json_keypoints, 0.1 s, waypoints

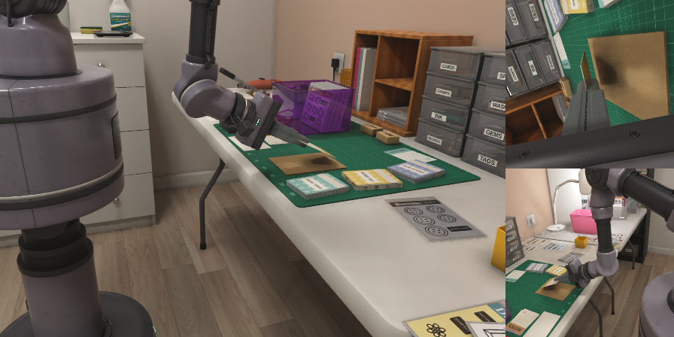R 554 -148 803, 89 -1 -45, -45 0 -89, 0. Camera 142 -926 1075, 33 87 -37, 94 -35 2
{"arm": {"points": [446.7, -146.6, 856.6, 558.4, -148.0, 811.7, 549.4, -147.9, 793.8]}}

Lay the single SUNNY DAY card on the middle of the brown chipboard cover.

{"arm": {"points": [447.7, -142.6, 855.8, 559.3, -143.7, 810.6, 550.3, -143.6, 792.8]}}
